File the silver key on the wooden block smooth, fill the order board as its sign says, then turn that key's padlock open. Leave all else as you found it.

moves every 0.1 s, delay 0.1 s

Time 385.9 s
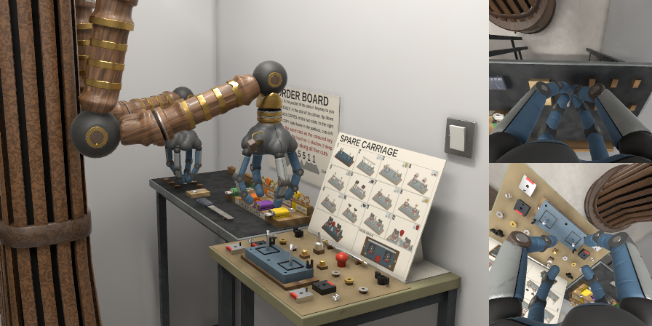C513 R515603609500600500462500592078t500451679i549500679m500548679r452500679e418560582 L449636775500600501404499527009t500512679i518501680m500483681r486500680e381563696

L527499453499499500500
L527499453499499500500
L526500453499499499500
L526500453499499499500
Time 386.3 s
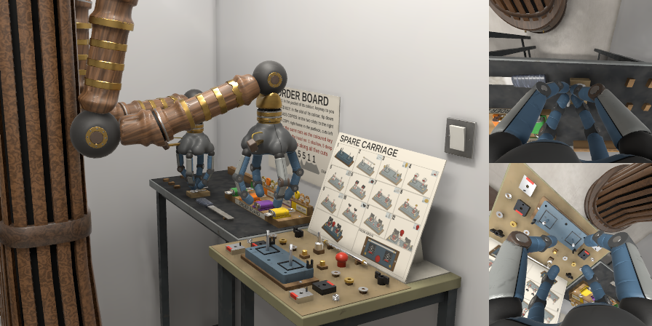C513 R515603609500600500462500592078t500451679i549500679m500548679r452500679e418560582 L461636755500600501403499526009t500512679i518501680m500483681r486500680e377563693

L526500453
L526500453499499500500
L526499454
L524499457499499499500
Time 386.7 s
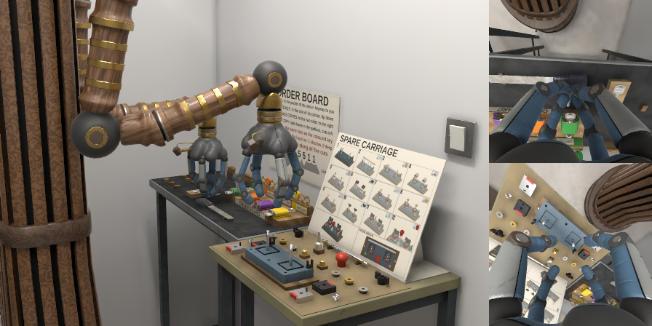C513 R515603609500600500462500592078t500451679i549500679m500548679r452500679e418560582 L471636737499600501403499524009t500512679i518501680m500483681r486500680e377563692

L521499462499499499500
L515500472
L509499482
L503499492
